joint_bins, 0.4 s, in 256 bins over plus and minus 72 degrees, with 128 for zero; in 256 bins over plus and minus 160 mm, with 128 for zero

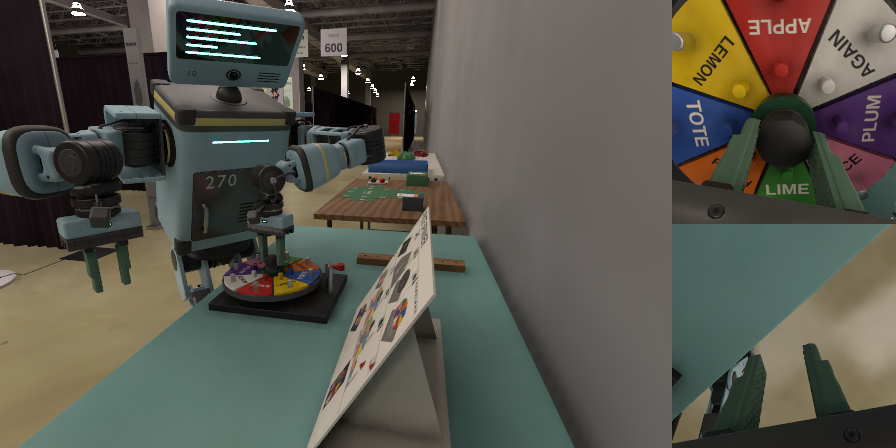R joints 101 75 -79 115 -92 92 32, 419 -393 169, 0 0 -100, 13 -99 0, 32. L joints 112 7 -104 110 85 -78 -145, 344 -31 98, 0 1 -100, -93 -37 0, 41. Torso joints 446. Base. Camera 1121 -466 433, -74 62 -27, 64 77 0

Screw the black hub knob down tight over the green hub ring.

128 128 128 128 128 128 128 75 128 127 128 128 128 128 101 127 128 128 128 128
